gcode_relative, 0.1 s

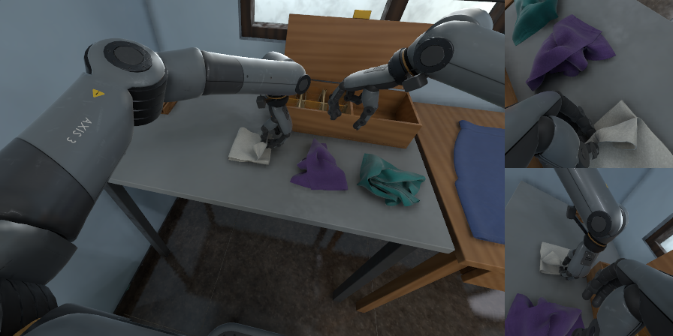R 599 -115 188, 0 1 -100, 57 82 0, 40, tips 17 19 124, 26 75 125, 6 75 125, -13 41 67. L 653 81 34, 3 53 -85, 3 85 53, 0, tips 18 -42 121, 25 -61 124, 6 -58 123, -14 -43 56. Base. Head 12 49. Camera 127 15 506, 65 13 -75, 20 -98 0

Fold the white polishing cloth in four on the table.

T1 G91 G1 X0.0 Y0.0 Z0.0 A0.0 B0.0 C0.0 S40.1
T2 G91 G1 X-0.8 Y-1.7 Z0.7 A-2.1 B0.1 C0.0 S0.0
T2 M100 (thumb) 0.0 1.0 1.0
T2 M100 (index) 0.0 -1.0 0.0
